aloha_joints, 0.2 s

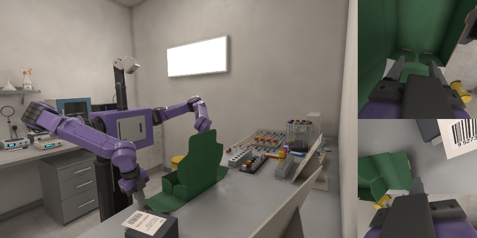R joints 132 52 32 105 -38 -64 49, 498 -256 855, 2 26 -96, -5 -96 -26, 0. L joints 113 33 62 94 -46 -88 -15, 527 135 881, 1 0 -100, -100 7 -1, 66. Torso joints 668. Base. Camera 1050 -680 1262, -63 76 -14, 77 64 -4
[1.968, 0.574, 1.079, 1.641, -0.799, -1.534, -0.255, 0.70, 2.301, 0.900, 0.567, 1.824, -0.657, -1.123, 0.849, 0.00, 0.668, 0.000, 0.000, 0.000]

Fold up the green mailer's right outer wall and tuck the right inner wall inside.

[1.953, 0.574, 1.072, 1.642, -0.815, -1.520, -0.258, 0.71, 2.215, 0.863, 0.570, 1.806, -0.714, -1.030, 0.852, 0.00, 0.668, 0.000, 0.000, 0.000]
